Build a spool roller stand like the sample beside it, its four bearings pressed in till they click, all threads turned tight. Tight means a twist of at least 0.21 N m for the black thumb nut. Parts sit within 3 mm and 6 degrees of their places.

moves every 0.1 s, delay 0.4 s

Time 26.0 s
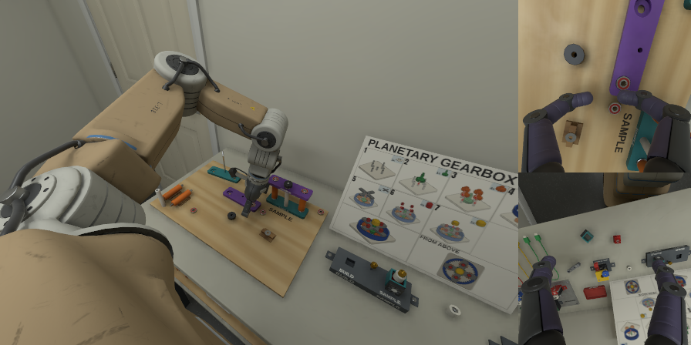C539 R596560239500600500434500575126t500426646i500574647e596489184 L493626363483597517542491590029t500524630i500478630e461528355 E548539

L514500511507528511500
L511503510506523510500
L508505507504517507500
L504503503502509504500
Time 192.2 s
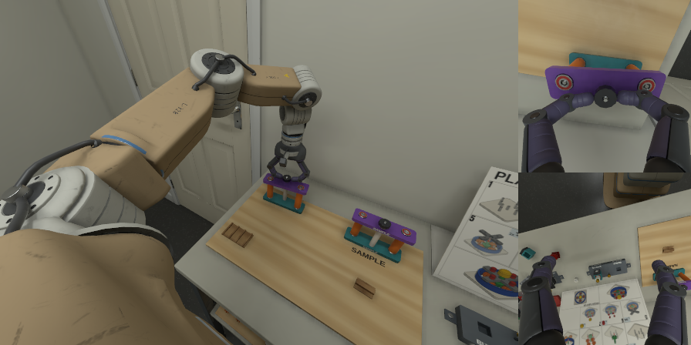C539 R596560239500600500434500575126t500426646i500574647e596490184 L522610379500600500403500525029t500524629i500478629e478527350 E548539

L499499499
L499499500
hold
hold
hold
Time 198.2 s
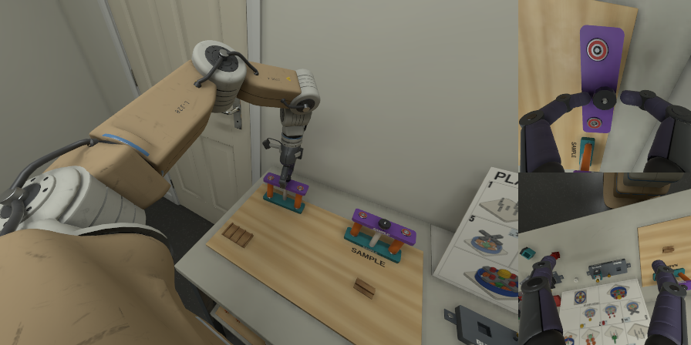C539 R596561239500600500434500575126t500426646i500574647e597490184 L522612379500600500538500592036t500527629i500475630e479524349 E548539

L498478497500488500500t500515506i500484509
L497474497500477499500t500518509
L496475496500470500500t500510508
L495475495500467500500t500504503e500489496
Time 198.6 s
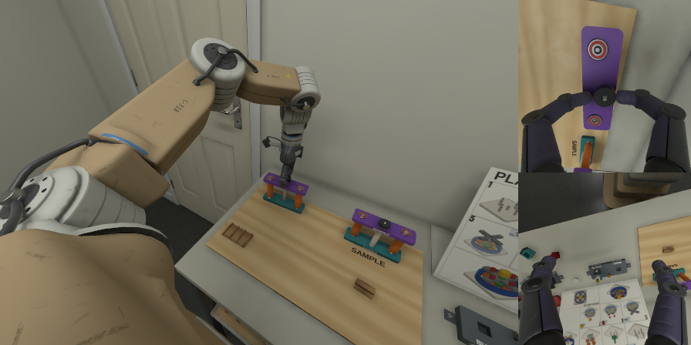C539 R596561239500600500434500575126t500426646i500574647e597490184 L522609379500600500538500592028t500522630i500477631e479523349 E548539

L495476494500467500500e499484494
L494475494500466500500t500499500e499482493
L494475494500466500500e500485494
L494477494500467500500e500486494
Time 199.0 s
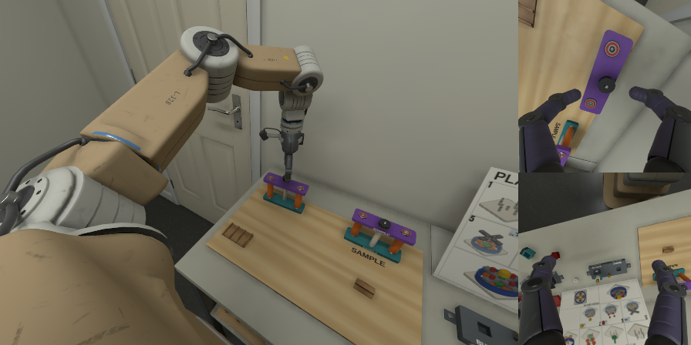C539 R596561239500600500434500575126t500426646i500574647e597490184 L521599378500600500504500600062t500540639i500461639e477519348 E548539

L494482495499474500500e500489494
L495487495499481500500e501492496
L497493496500490500500
hold
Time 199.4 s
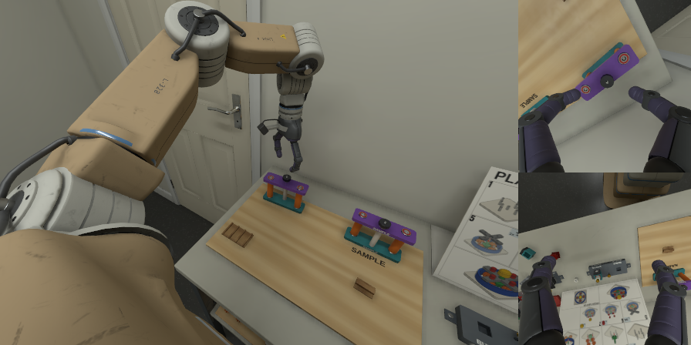C539 R596560239500600500434500575126t500426646i500574647e596490184 L519589376500600501456500590062t500539639i500461640e474512346 E548539

hold
L499499499
hold
hold
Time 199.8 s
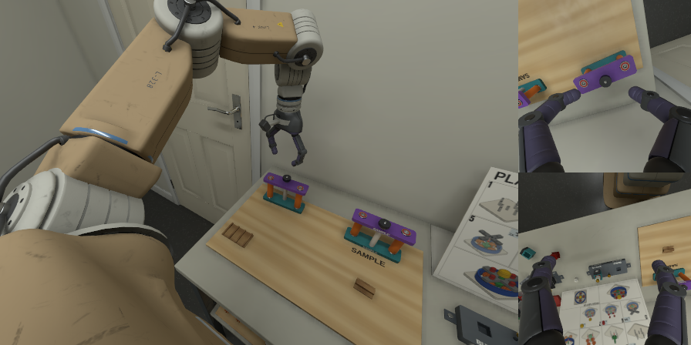C539 R596561239500600500434500575126t500426646i500574647e597490184 L518585375500600500436500577062t500539639i500461640e472508345 E548539

hold
hold
hold
hold
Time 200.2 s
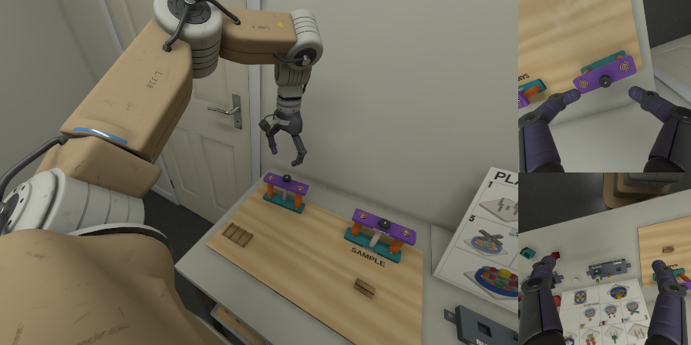C539 R596561239500600500434500575126t500426646i500574647e597490184 L518585375500600500436500577062t500539639i500461640e472508345 E548539

hold
hold
hold
hold
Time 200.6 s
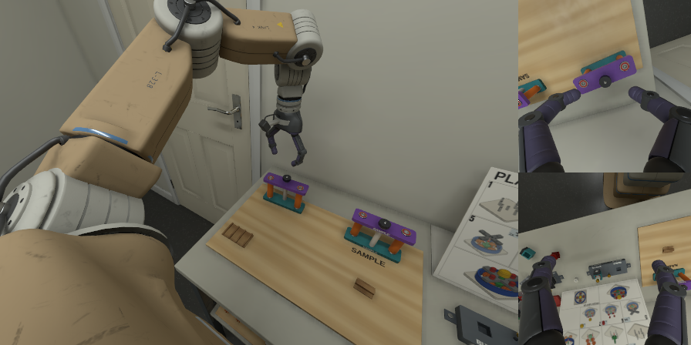C539 R596561239500600500434500575126t500426646i500574647e597490184 L518585375500600500436500577062t500539639i500461640e472508345 E548539

done
